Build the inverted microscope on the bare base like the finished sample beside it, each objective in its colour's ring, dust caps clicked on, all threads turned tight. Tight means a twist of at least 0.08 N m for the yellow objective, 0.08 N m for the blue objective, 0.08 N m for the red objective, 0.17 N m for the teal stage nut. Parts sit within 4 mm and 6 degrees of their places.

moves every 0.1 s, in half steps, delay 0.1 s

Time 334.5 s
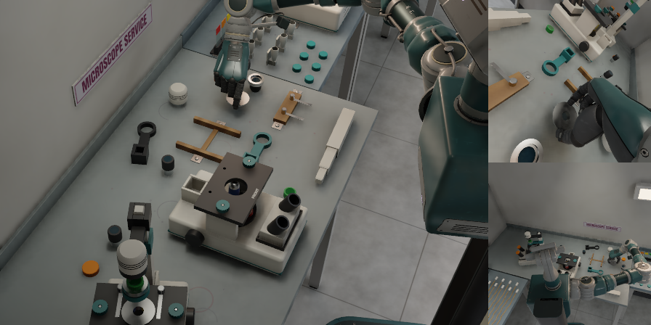C548 R512786565499600498483498401032t515512624i515574625m506544564r490541557l479540552e589716577

R501406435500498500500r500501499l500501499
R501412424500496500500e503480503
R502422414499490499500e492480500
R500428409499486499500
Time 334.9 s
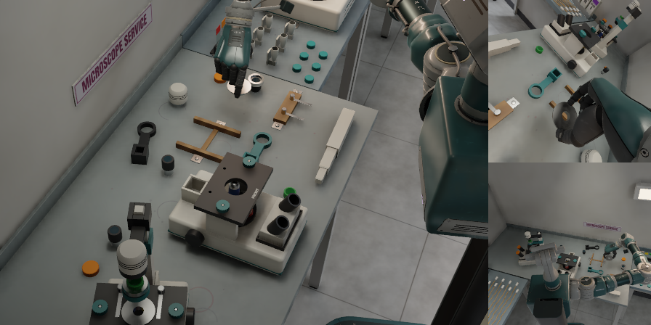C548 R512768554499600498485498401032t515512624i515574625m506545563r490542556l478542551e593712578

R500434404500482500500
R499438402500482500500
R498442400500482500500
R500446398499482499500
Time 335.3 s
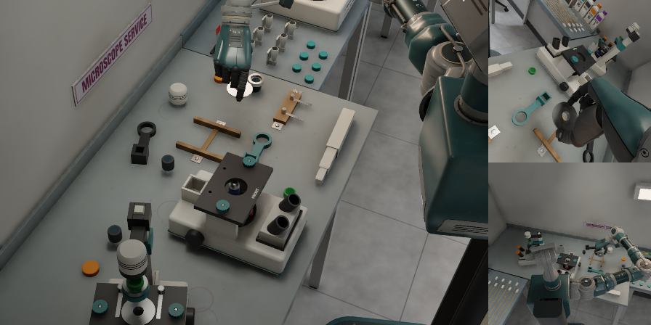C548 R511754535499600498496498400032t515512624i515574625m506545563r490542556l478542551e588709577

R501452394499480499500
R500460390500480500500
R498470388499480501500
R500480387499480501500
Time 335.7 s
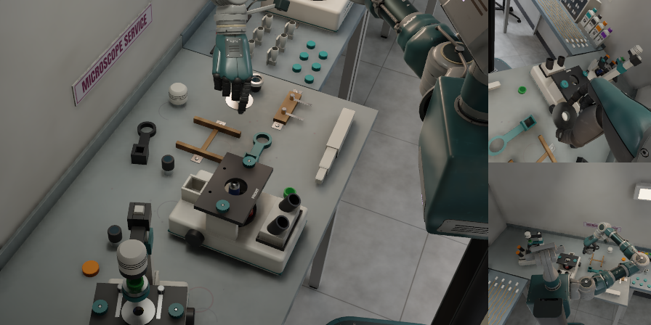C548 R510744513500600498510498400032t515512624i515574625m506545563r490542556l478542551e576708573

R500496387497480500500
R501510385499480499500
R500530392499480499500
R501544402499480501500e439496457
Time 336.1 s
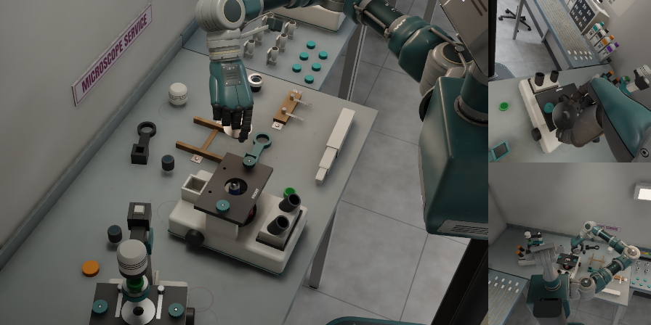C548 R509743490501600497524497403032t515512624i515574625m506545563r490542556l478542551e561708566

R502556425499486501500e455500463
R503556450499490501500e472508477
R502548474e487524488
R501530490e497514497
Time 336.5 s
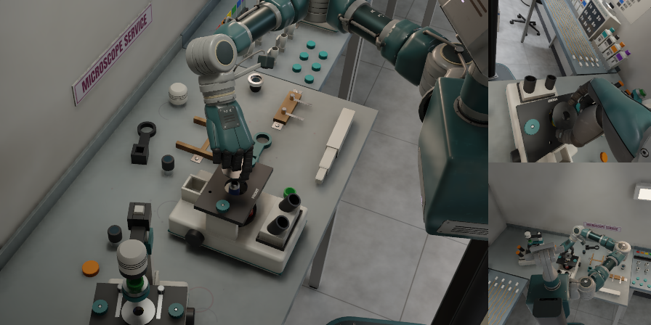C548 R509753474501600497534497406032t515512624i515574625m506545563r490542556l478542551e551709558

R501514496e501506501
Re501502501
hold
hold
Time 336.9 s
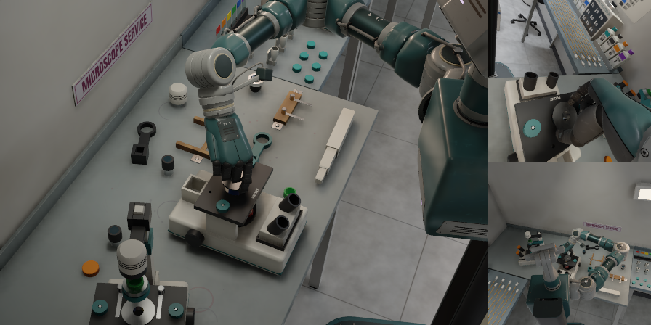C548 R509758473501600496535496406032t515512624i515574625m506545563r490542556l478542551e550711557

hold
R504504496501500501500
R505508494503498503500
R504510493
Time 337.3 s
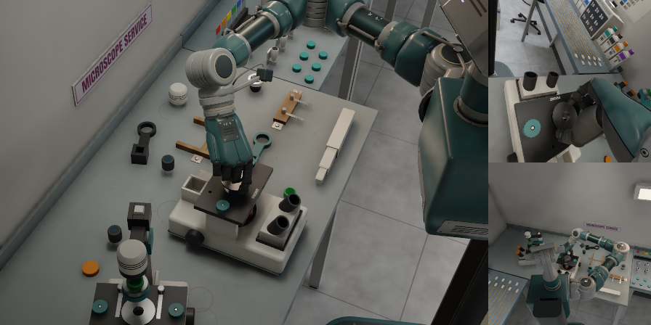C548 R509758473500600497535497406032t515512624i515574625m506545563r490542556l478542551e550711557

R501510496
R501508499
R501506499
R503504497
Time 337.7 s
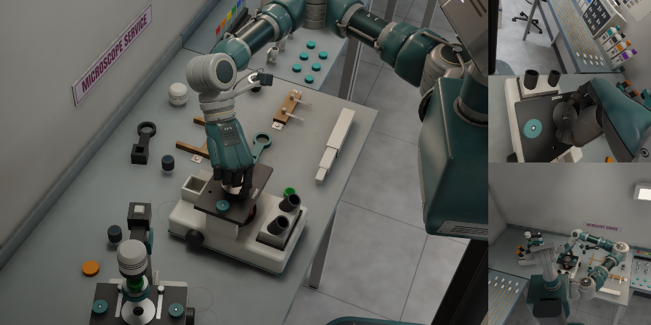C548 R509760473500600498536498407032t515512624i515574625m506545563r490542556l478542551e550712557

R503506497
R501498499
hold
hold
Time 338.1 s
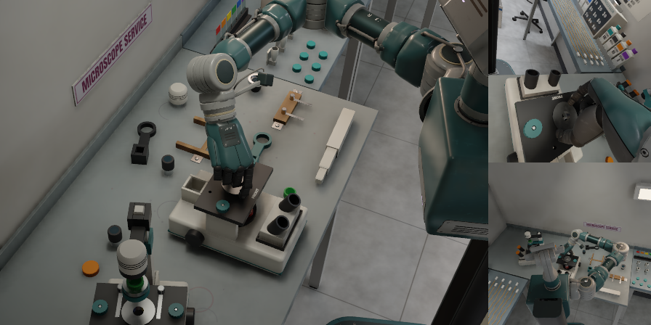C548 R509760473500600498536498407032t515512624i515574625m506545563r490542556l478542551e550712557

R503500497
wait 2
Rt501510499i501491498
Rt500502500i500499500
Rt500499500i500501500
Rt500498500i500501500
Rt500498500i500501500
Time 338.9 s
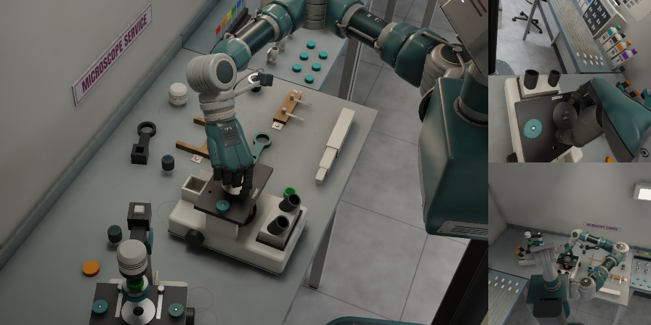C548 R509760473500600498536498407034t515511624i515576625m506545563r490542556l478542551e550712557

Rt500497500i500502500
Rt500493500i500509500m500499503r500499502l500499502
Rt500492500i500509500m500499507r500499504l500499503
Rt500496500m500498507l501498506
